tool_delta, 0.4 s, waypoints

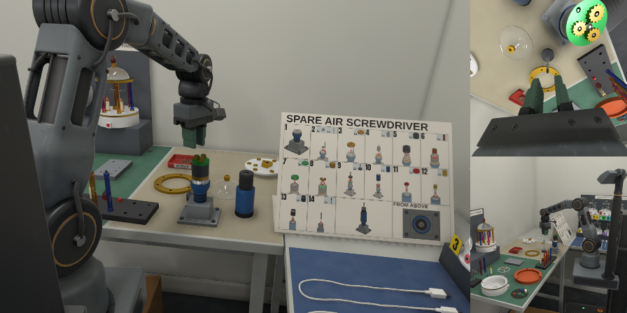R -96 270 799, 0 100 0, -60 0 -80, 23. Base. Camera 447, 2 36 93, 100 -5 0

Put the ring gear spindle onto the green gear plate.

R495496533500500434500 B500500500
